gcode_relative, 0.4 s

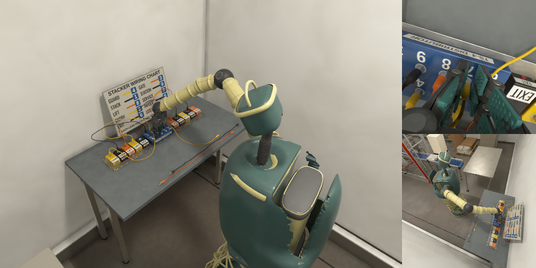R 923 -340 926, 21 -4 -98, 15 99 -1, 14. Base. Camera -202 829 2212, 42 -65 -63, -83 -55 1

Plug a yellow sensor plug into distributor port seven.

G91 G1 X-0.3 Y-0.2 Z-0.2 A0.0 B0.0 C0.0 S0.0
